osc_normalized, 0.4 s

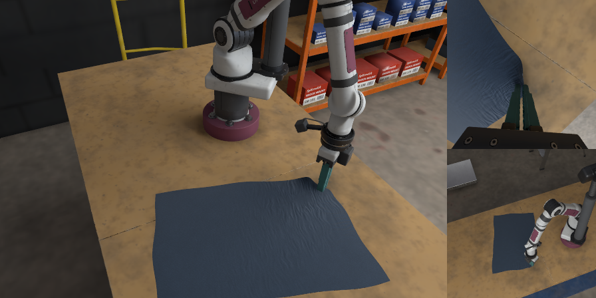R 175 297 14, 0 0 -100, -95 30 0, 4. Camera 811 254 646, -71 -24 -66, -33 94 1

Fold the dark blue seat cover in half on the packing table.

[0.172, 0.011, 0.059, 0.003, 0.001, -0.125, 0.84]
